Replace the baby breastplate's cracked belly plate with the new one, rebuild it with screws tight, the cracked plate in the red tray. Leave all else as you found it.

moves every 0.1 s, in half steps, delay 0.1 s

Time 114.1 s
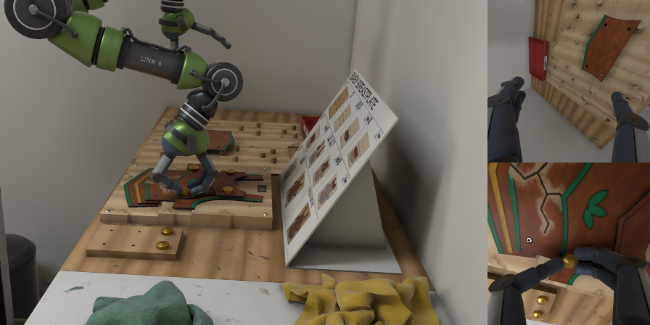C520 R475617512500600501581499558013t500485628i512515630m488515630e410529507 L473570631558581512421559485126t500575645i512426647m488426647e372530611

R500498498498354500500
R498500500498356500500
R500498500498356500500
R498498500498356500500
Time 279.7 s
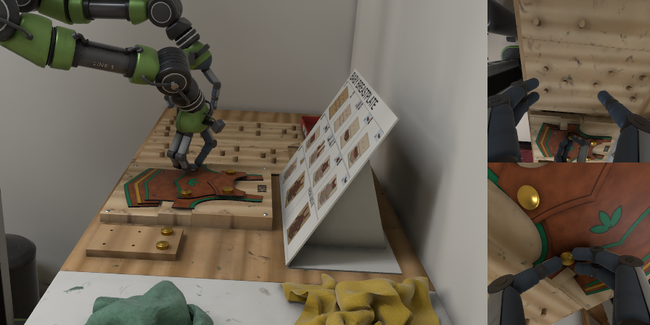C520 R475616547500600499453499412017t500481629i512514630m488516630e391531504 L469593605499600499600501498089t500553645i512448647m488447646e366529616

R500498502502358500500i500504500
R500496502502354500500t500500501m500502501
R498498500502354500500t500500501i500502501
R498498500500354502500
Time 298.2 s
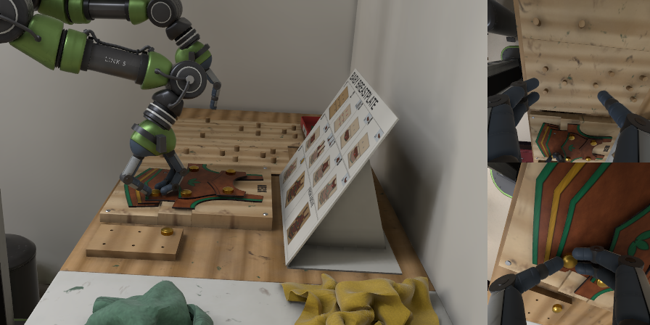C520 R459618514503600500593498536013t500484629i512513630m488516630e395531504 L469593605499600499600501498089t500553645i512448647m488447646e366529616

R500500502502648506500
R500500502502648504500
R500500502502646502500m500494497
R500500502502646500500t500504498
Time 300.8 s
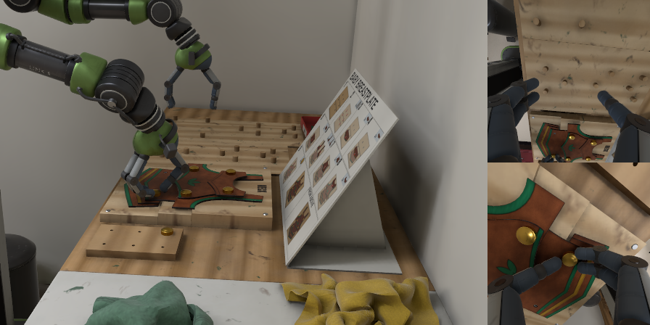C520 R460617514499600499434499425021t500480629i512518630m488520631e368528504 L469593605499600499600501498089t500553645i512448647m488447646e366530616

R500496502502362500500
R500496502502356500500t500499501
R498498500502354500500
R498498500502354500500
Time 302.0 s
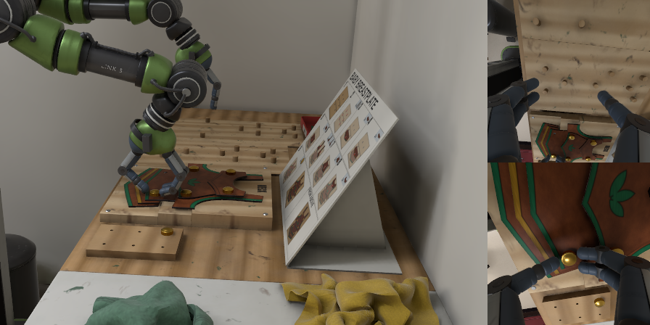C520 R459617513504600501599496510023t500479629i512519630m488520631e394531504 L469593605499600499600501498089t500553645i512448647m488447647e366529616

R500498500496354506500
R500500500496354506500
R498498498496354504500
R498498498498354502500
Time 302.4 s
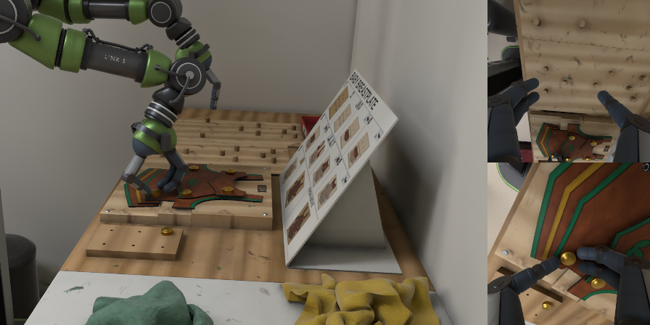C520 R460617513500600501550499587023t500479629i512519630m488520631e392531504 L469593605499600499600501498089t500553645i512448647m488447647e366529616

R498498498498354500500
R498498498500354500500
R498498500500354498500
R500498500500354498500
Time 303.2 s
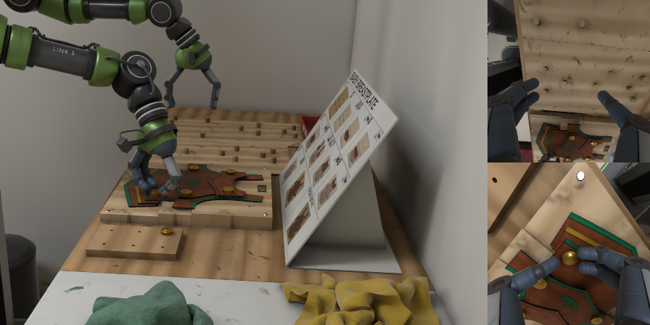C520 R460617514499600499410499544023t500479629i512519630m488520631e370529496 L469593605499600499600501498089t500553645i512448647m488447646e366529616

R498506500502414498500
R500502500
R502498500500480496500
R500498500
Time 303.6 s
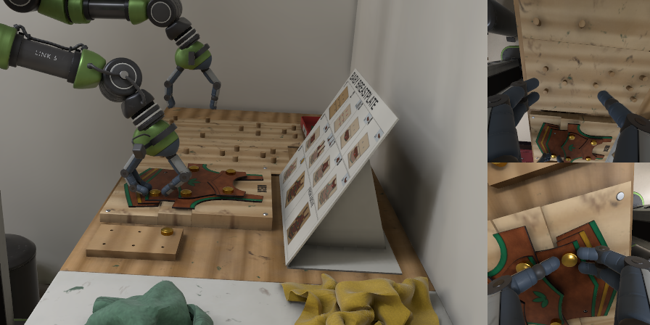C520 R460618514500600500401500516023t500479629i512519630m488520631e366528497 L469593605499600499600501498089t500553645i512448647m488447646e366529616

hold
hold
R496500498t500505500i500495500m500495500
R496500498502502500500
R496500498502506500500t500505500m500495500
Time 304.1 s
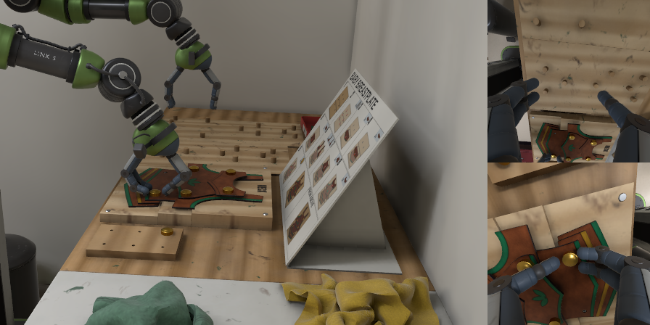C520 R460618514500600500401500516019t500481630i512517630m488518631e365528497 L469593605499600499600501498089t500553645i512448647m488447646e366529616

R498500498500510500500t500505500i500495500m500495500
R498500500500526502500t500500499i500500501m500495500
R498500500500546502500t500502498i500499499m500499499
R498500498500582502500t500504497i500498498m500498498
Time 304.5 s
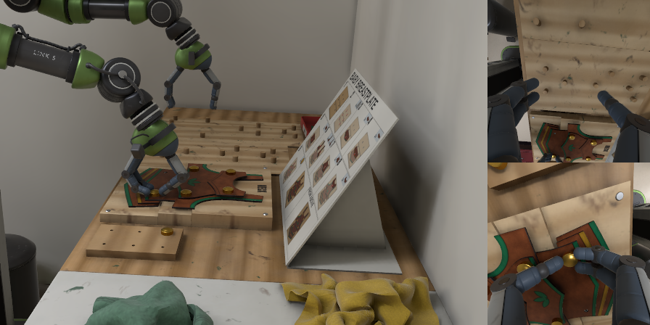C520 R460618514500600500403500524014t500483630i512515631m488515631e367528497 L469593605499600499600501498089t500553645i512448647m488447647e366529616

R500498498500612500500t500506497i500497498m500498498
R500498498498634498500t500504498i500498499
R500498498498642498500
R498498498498646498500t500504498i500497498m500497498
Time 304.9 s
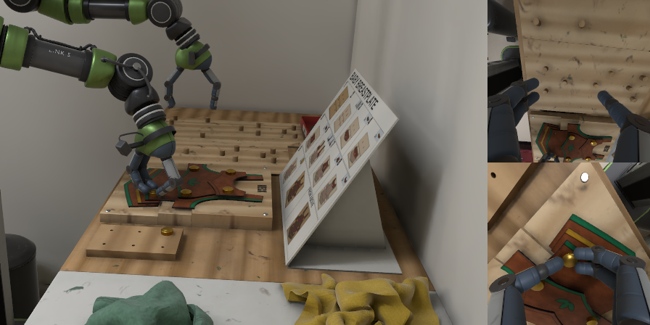C520 R459618513500600501436499577013t500485629i512515630m488515631e375530497 L469593605499600499600501498089t500553645i512448647m488447646e366529616

R498498498498646500500i500496498m500496498
R498498500500646502500t500504498
R498498500500646502500
R498498500500646502500t500504499
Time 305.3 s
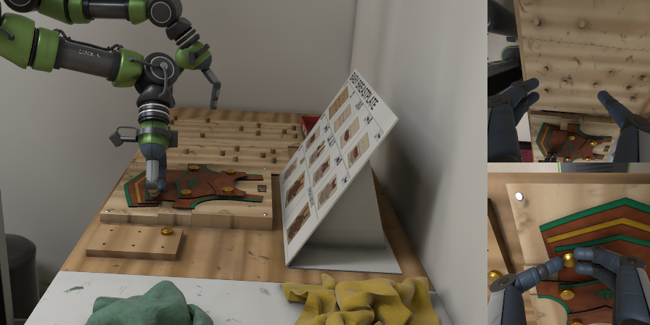C520 R459618513501600500514499599013t500485628i512515630m488515631e387531502 L469593605499600499600501498089t500553645i512448647m488447646e366529616

R496498500500646502500
R496498500502646500500
R496498502504646496500
R498500502502646498500
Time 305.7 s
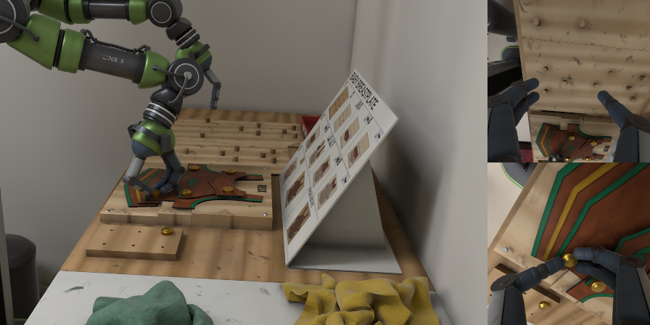C520 R459618513501600500583499556012t500486629i512515630m488515631e395531504 L469593605499600499600501498089t500553645i512448647m488447646e366529616

R498498502502646502500
R500498502502644504500
R500498500502644504500
R500500500502644502500
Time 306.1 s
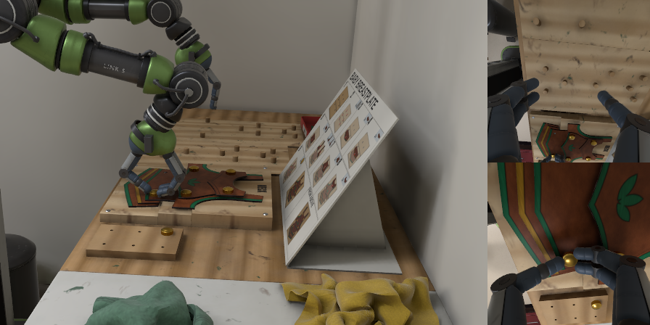C520 R459618514501600500597499476012t500486629i512515630m488515631e395531504 L469593605499600499600501498089t500553645i512448647m488447646e366529616

R500498500500646502500
R498498502500646500500
R498498500500646500500
R498500500500646498500
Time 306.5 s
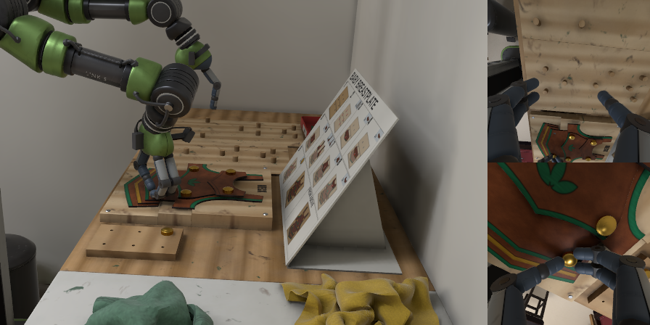C520 R459618514500600499547499412012t500486629i512515630m488515631e386531504 L469593605499600499600501498089t500553645i512448647m488447646e366529616

R500500500500646498500
R500500500500646498500
R498500500500642498500
R498500498502632498500
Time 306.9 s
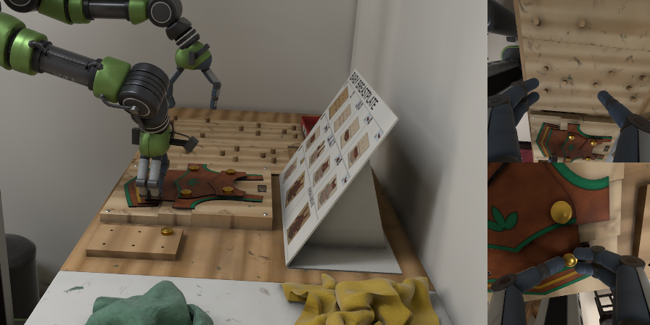C520 R460618514499600499465499406012t500486629i512515630m488515631e373530505 L469593605499600499600501498089t500553645i512448647m488447646e366529616

R496500498500620498500t500502499i500496497m500495497
R498500498500600498500
R498500500500564498500
hold
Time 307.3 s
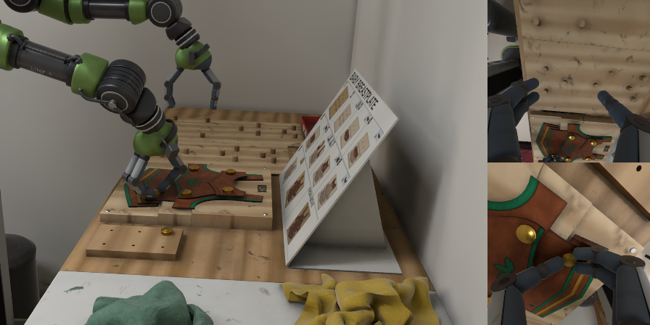C520 R460618514499600500414499448012t500485629i512514630m488514630e365528503 L469593605499600499600501498089t500553645i512448647m488447646e366529616

hold
hold
hold
Rm500497498
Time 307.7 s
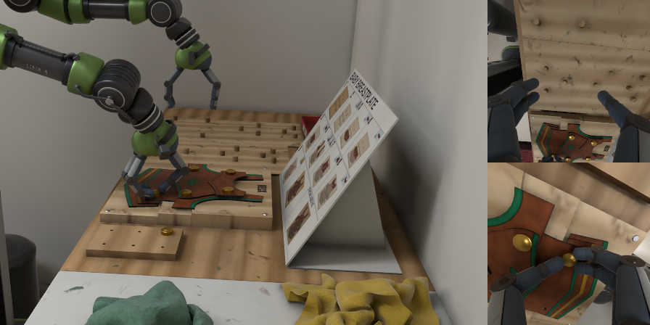C520 R460618514500600501411500455012t500485629i512514630m488514630e365528502 L469593605499600499600501498089t500553645i512448647m488447646e366529616

R498498500498494500500t500501500i500499499m500499499
R498496500498478500500t500499500i500501500m500501500
R498494500500456500500t500498500i500502500m500502500
R498494500500422500500t500496500i500503500m500503500
R500496502500392500500t500496500i500504500m500504500
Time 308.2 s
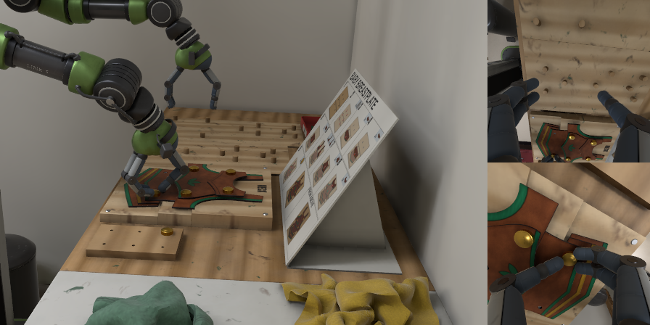C520 R459617514499600500418499442015t500484629i512515630m488516630e366528504 L469593605499600499600501498089t500553645i512448647m488447646e366529616

R500496502500370500500m500504500
R500498502502358500500t500498500
R500498500502354500500i500502500
R498498500502354502500
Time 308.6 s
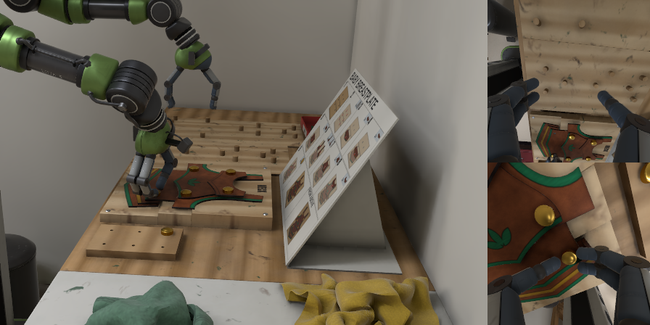C520 R459617514500600499478499402022t500480629i512519630m488520630e377530505 L469593605499600499600501498089t500553645i512448647m488447646e366529616

R498498500500354502500
R496498500500354502500t500499501i500500501
R496498498500354502500
R496498498500354502500
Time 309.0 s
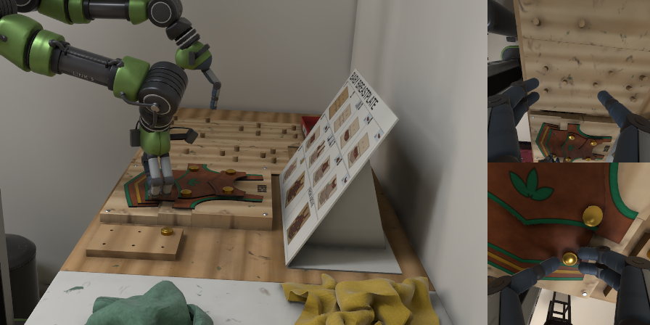C520 R459617514501600500566499425024t500479629i512520631m488520630e389531503 L469593605499600499600501498089t500553645i512448647m488447646e366529616

R496498498498354498500
R496498498498354494500
R496498498498354496500
R498498498498354500500
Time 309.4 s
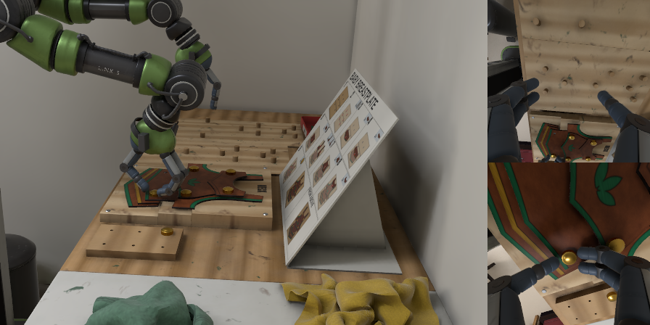C520 R459617513504600500600496500024t500479630i512520631m488520630e394531504 L469593605499600499600501498089t500553645i512448647m488447647e366529616

R500498500496354504500
R500500500496354506500
R500500500496354504500
R498500498496354502500
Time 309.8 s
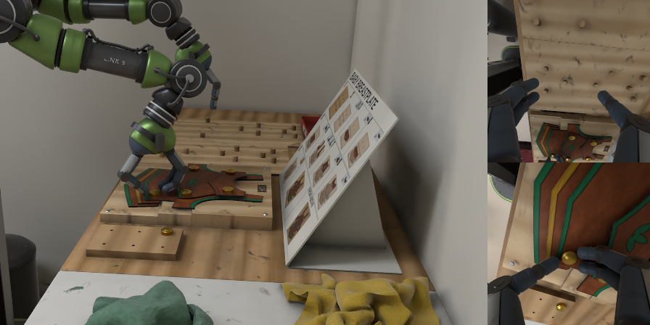C520 R459617513501600501567499574024t500479630i512520631m488520630e393531504 L469593605499600499600501498089t500553645i512448647m488447646e366529616

R498498498498354500500
R498498498498354500500
R500498498500356500500
R500498500500356500500
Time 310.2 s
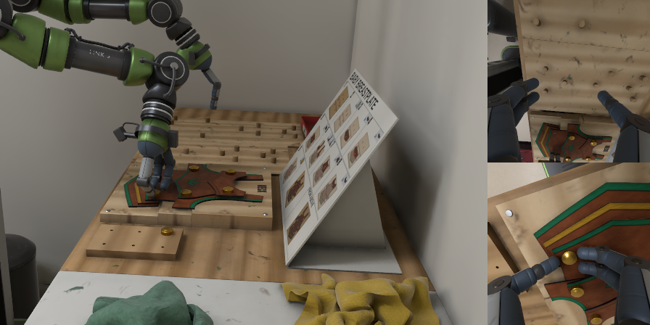C520 R459617513500600500499500600024t500479630i512520631m488520630e383531500 L469593605499600499600501498089t500553645i512448647m488447646e366529616

R500498500500354498500
R498500502500356498500
R498502500500366498500
R496504502502380498500
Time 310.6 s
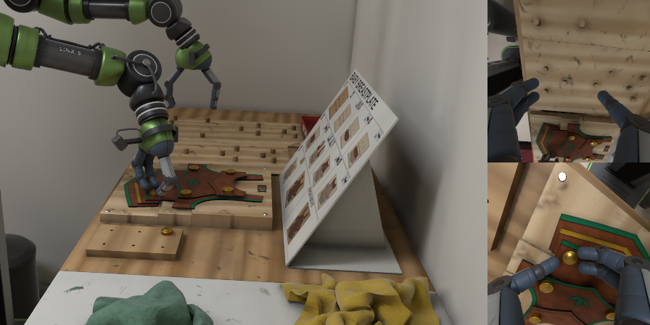C520 R460617513499600500425499566024t500479630i512520631m488520630e371529496 L469593605499600499600501498089t500553645i512448647m488447646e366530616

R498506500502398498500
R500504500502432496500
hold
hold
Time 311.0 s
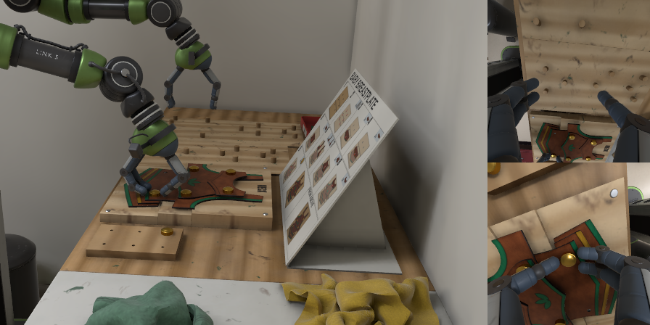C520 R459618514499600500402499518024t500479630i512520631m488520630e366528497 L469593605499600499600501498089t500553645i512448647m488447647e366529616

hold
hold
Rt500501500i500499500m500499500
Rt500505500i500495500m500495500
R496498498500502500500
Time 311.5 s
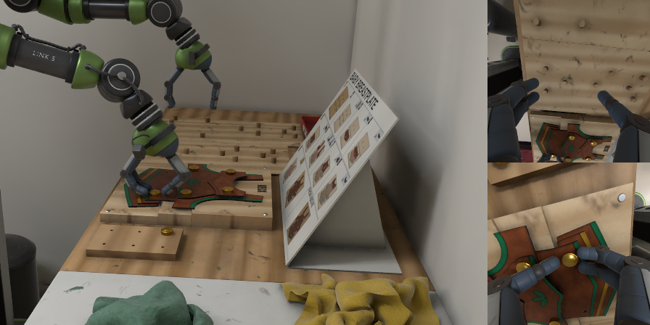C520 R460618514500600500401500516021t500480630i512519631m488519630e365528497 L469593605499600499600501498089t500553645i512448647m488447646e366529616

R496498498500504500500t500505500i500495500m500495500
R496500498500510500500t500505500i500495500m500495500
R496500500500526502500t500500499i500495500m500499500
R498500500500546502500i500497500
